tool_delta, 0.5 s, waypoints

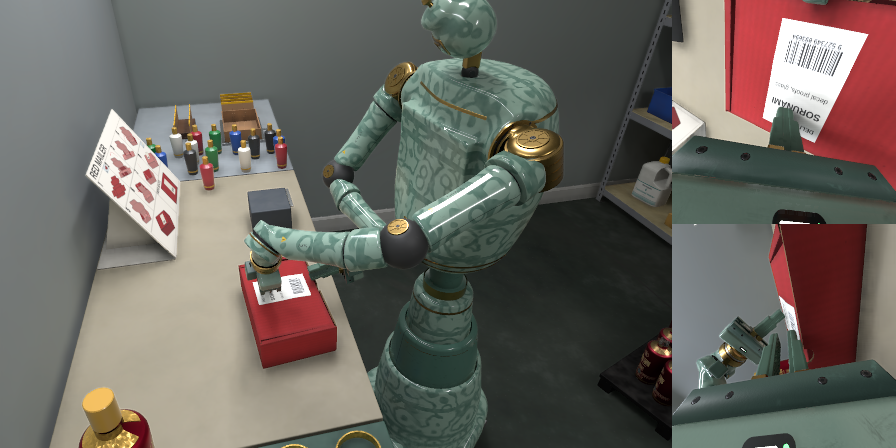R -50 775 943, -93 16 -33, 16 99 4, 12. L -166 782 900, -13 91 39, 29 41 -86, 0. Base. Camera 875, 0 56 83, 100 -1 0

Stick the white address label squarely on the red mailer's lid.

R590487491500501501500 L541502504500500500501 B500500500
